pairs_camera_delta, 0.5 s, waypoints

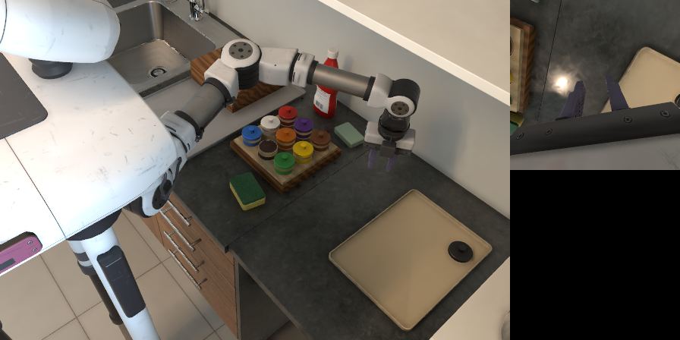R 317 -14 1152, 0 63 78, 97 20 -16, 34. Base. Camera 951, 1 -67 -75

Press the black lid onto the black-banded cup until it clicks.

position x=+134 y=+136 z=-72 rotation rx=+1.6 ry=+4.2 rz=+3.1 | base forward=+0 left=+0 turn_left=+0.0
